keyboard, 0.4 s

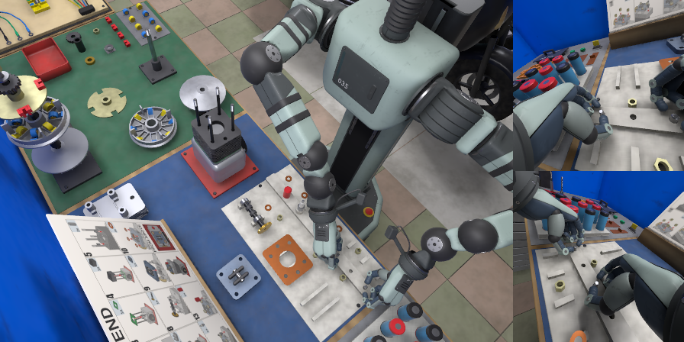R 233 870 246, 48 87 -16, -31 0 -95, 9, tips 14 24 91, 14 55 92, 6 37 62, -8 34 55. L 287 871 170, -48 86 15, 30 -1 96, 9, tips 14 -24 90, 15 -55 92, 5 -36 63, -8 -34 56. Base. Camera 880, 3 88 48, 100 -4 0

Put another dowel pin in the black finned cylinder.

R> d1 L> a1 f1 e1
